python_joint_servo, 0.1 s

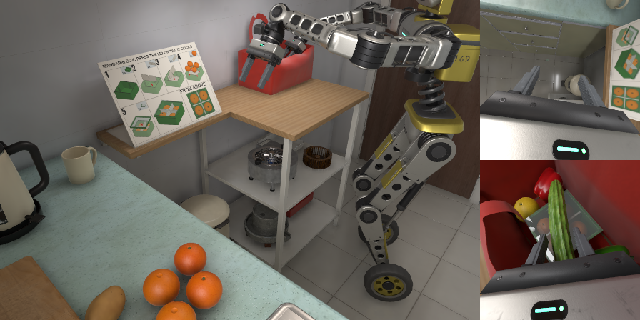R joints 92 69 -107 79 -58 38 -42, 575 -386 143, 58 39 -72, 56 -83 0, 49. L joints 98 42 -85 75 -120 96 79, 601 360 279, 34 42 -84, 78 -62 0, 75. Torso joints 412. Base. Camera 421 1410 632, 17 -84 -51, -98 -20 0
right.servo_j([1.602, 1.199, -1.861, 1.371, -1.007, 0.659, -0.731])
right.gripper.move(0.049)
left.servo_j([1.703, 0.738, -1.489, 1.302, -2.095, 1.674, 1.383])
left.gripper.move(0.075)
torso.move(0.412)
base.move(0.000, 0.000, 0.000)

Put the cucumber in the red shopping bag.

right.servo_j([1.707, 1.220, -1.841, 1.403, -1.071, 0.763, -0.637])
right.gripper.move(0.090)
